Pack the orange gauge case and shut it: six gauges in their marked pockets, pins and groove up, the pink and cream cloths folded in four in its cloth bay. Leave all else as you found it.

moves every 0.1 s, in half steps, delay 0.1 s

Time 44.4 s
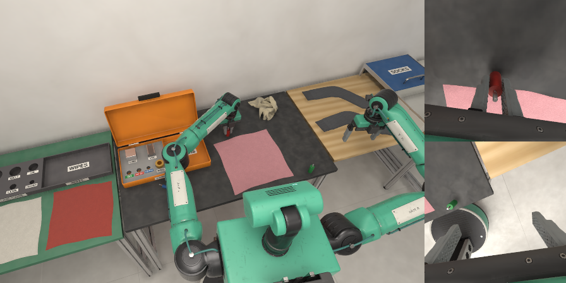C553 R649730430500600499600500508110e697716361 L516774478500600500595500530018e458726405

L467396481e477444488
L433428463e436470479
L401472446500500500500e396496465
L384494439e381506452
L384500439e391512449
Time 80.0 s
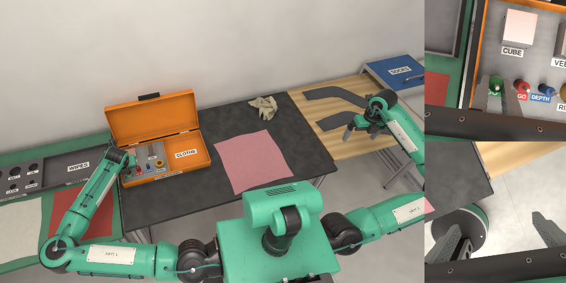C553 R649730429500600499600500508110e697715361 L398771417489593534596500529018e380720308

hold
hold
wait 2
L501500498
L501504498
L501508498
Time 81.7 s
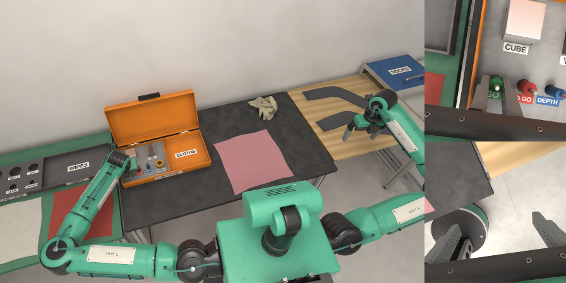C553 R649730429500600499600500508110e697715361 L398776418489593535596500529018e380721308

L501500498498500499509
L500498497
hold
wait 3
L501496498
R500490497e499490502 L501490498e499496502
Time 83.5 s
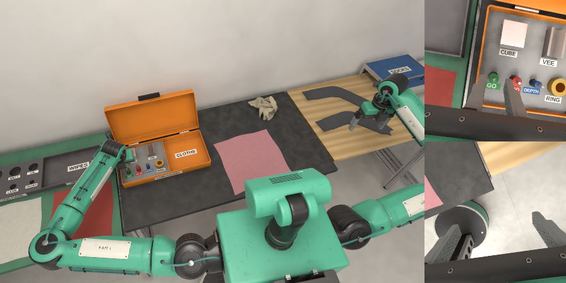C553 R649709429500600499600500508110e696695361 L398756417490593534596500529027e380702308

R501466498e499466502 L501466498e500466503
R501468498e500466503 L500466497e499468502
R500462497e500462503 L501460498e499462502
R500456497e499456502 L500458497e500454503
R500460497e499458502 L501460498e500458503
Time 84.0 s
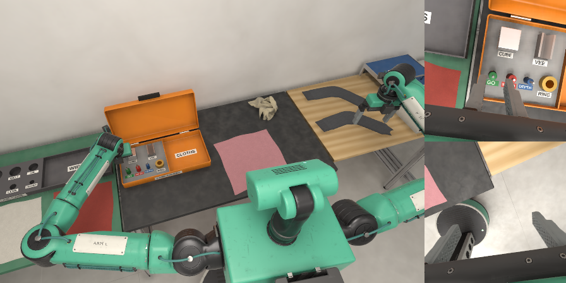C553 R649699429500600499600500508110e696685361 L398745417490593534596500529027e380692308

R501462498e499462502 L501462498e500462503
R501466498e499464502 L500464497e500464503
R500464497e499464502 L498464499e499466502
R500470497e500466500 L500470497e500464503
R500480497e501472498 L501480498e500466503
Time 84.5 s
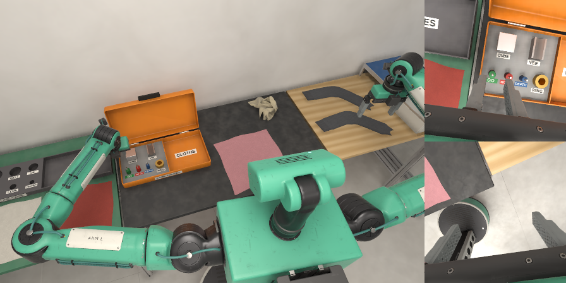C553 R648689429500600499600500508110e696675361 L398736417490594534596500529027e380683308

L501490498
hold
R501498498
hold
hold
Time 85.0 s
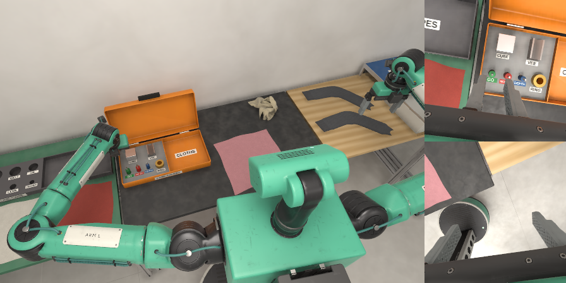C553 R649689430500600499600500508110e697674361 L398736417490593534596500529027e380681308

R478520503500512500500 L533506502499512502500
R453546513500524500500 L570514507495524504500
R433568520500532500500 L598520513492534504500
R421580523500540500500 L615524513489540504500
R415584524500544500500 L623526512489544504500e515464581
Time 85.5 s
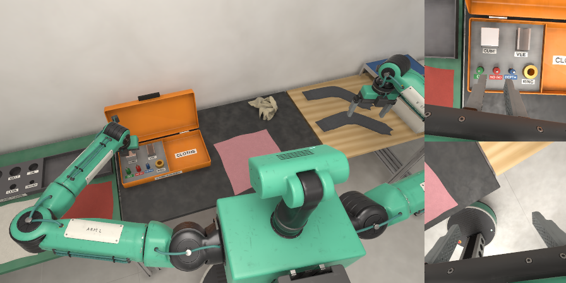C553 R637700433500600499599500488110e694672366 L414739420494595531599504510027e382677319

R415582524502544501500 L623526512491544506500e524460592
R413584523502542501500 L622526511491544506500e528468596
R413584523502542501500 L622526511489544504500e535476601
R412584524502544501500 L622526513489544502500e546480609
R412586524502544501500 L624526515490544503500e555480611
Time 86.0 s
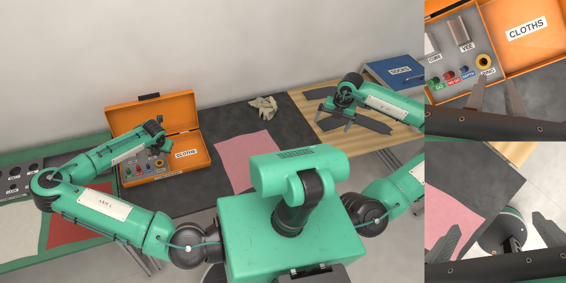C553 R613724440500600499586499450110e684665383 L448747423500597523594508468027e390668346

R415584524502542501500 L622526513489544504500e562484608
R414584526503544500500 L624526510489546504500e572494611
R414582526502544501500 L619524511489544504500e577502604
R413582523502542501500 L618526513491542506500e585506600
R416582522502540501500 L620528512492544504500e596510596
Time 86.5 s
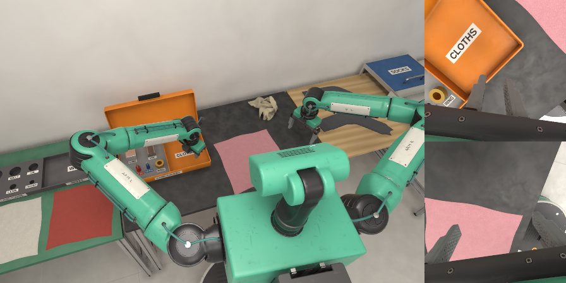C553 R588750448501600499556499417110e664664405 L485756428502599511569506428027e411666376

R424574521502538501460 L620526512490544503500
R444554515503530500460 L612522511489540504500
R460534510504520501460 L603520509492538504511
R479516504502510501460 L578516506494530501500e575518546
R493502500502502501468 L553510502496520502500e553512529
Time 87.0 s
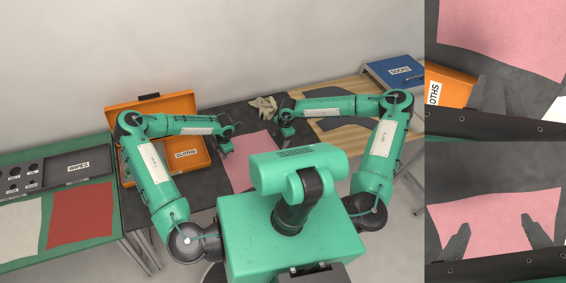C553 R574764452500600500535500406070e650669415 L512762431500600502540501408038e436671395

L526502502e526510515
Le506508505
R498498499500500500500 L497498498501500498500
hold
hold
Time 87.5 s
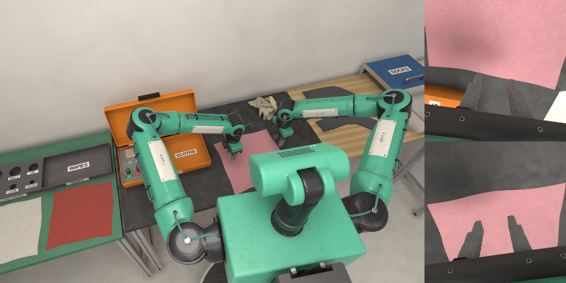C553 R574764452500600500534500406038e650669415 L517763431500600501535501406038e439672396

hold
R497524498 L497526500
R493552500 L494554501
R492568501e474534521 L493570500e508542509
R493568502 L494568501e514536511
